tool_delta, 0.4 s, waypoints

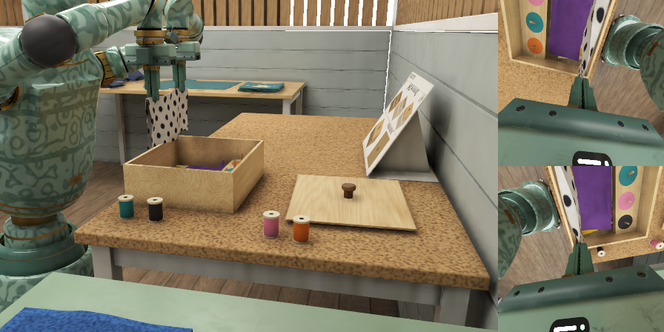R -231 152 1089, 0 100 -2, 97 -1 -22, 2. L -191 150 1261, 0 100 0, -98 0 22, 2. Base. Camera 1202, 0 29 96, 100 0 0

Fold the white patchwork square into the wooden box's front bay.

R500500500500500500499 L500500500500500500499 B500500500
